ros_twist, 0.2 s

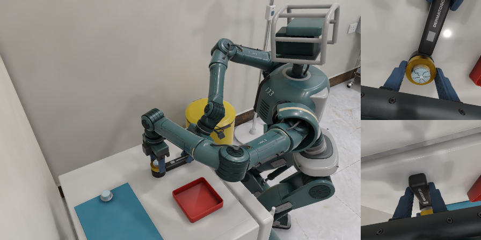R 409 248 24, 45 37 -81, -64 77 0, 30. L 504 327 48, 1 1 -100, -69 73 0, 53. Base. Camera 242 1095 892, 17 -76 -62, -98 -19 -3

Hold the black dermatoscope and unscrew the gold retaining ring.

right_twist: {linear: {x: 0.000, y: 0.000, z: 0.000}, angular: {x: 0.00, y: 0.00, z: 0.00}}
right_gripper: {position: 0.016}
left_twist: {linear: {x: 0.000, y: 0.000, z: 0.000}, angular: {x: 0.00, y: 0.00, z: 1.04}}
left_gripper: {position: 0.042}
cmd_vel: {linear: {x: 0.000, y: 0.000}, angular: {z: 0.00}}
